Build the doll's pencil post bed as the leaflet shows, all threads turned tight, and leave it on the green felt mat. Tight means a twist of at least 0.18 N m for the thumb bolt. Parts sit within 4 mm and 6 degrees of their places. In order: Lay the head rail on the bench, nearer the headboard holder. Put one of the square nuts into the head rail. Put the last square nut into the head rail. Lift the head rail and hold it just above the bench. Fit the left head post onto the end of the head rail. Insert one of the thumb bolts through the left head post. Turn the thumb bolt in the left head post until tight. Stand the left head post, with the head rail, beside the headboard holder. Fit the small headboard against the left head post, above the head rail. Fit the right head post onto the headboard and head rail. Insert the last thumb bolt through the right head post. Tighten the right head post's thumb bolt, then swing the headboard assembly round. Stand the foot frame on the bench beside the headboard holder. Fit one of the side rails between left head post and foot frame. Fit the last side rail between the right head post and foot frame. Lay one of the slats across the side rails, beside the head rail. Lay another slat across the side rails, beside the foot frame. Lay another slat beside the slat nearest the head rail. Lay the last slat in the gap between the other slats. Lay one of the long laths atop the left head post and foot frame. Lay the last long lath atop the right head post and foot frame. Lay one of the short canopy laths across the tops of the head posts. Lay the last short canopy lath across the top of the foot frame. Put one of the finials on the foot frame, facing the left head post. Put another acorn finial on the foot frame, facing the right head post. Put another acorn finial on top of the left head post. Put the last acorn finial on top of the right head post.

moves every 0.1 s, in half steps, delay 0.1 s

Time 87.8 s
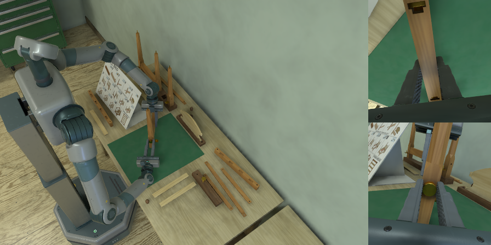C553 R451896513503500600600504497025e406856383 L451901542499595469600500496026e386804606

R497498499504500649500
R497498499506500648500
R497498499504500649500
R497498499506500646500
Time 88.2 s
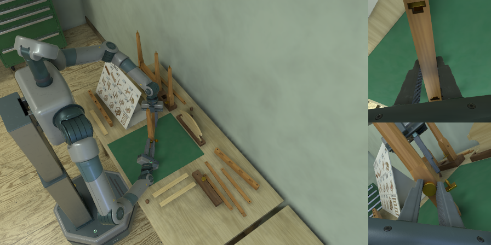C553 R451896512504500600564577498025e416852380 L451901542499595469600500496026e386804606

R497498499506500646500
R497498499506498648500
R498498501505498640500
R498498501503498602500
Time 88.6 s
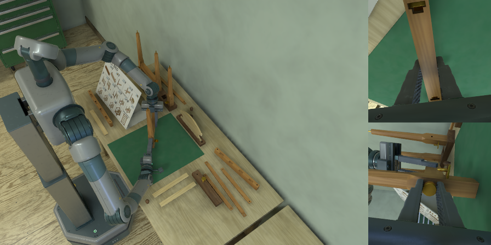C553 R451896512504500600486599501025e425848379 L451901542499595469600500496026e386804606

hold
hold
hold
hold
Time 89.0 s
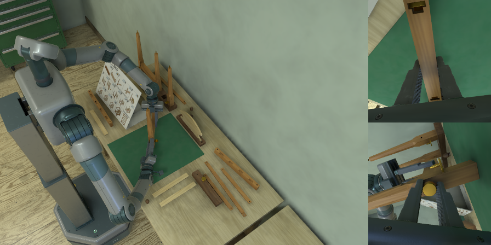C553 R451896512504500600454589502025e430845379 L451901542499595469600500496026e386804606

R497498499500500500500
R497498499500500475510
R497498499498500431500e481510500
R496498501496500389500
R496498501496500364500
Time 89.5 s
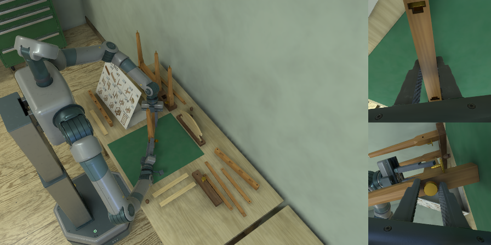C553 R451896512503500600465594501035e429846379 L452901542499595469600500496026e386804606

R498498501494500354500
R498500501494500352500
R497500499494500352500
R498498501496500351500e445526512
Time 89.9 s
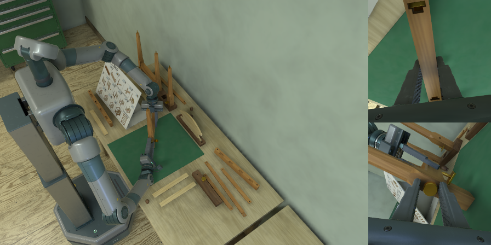C553 R451896512503500600541591499035e421850379 L451901542499595469600500496026e386804606

R498498501496500351500
R498498501496500351500
R498498501496500351500
R497498499496500353500e443526524
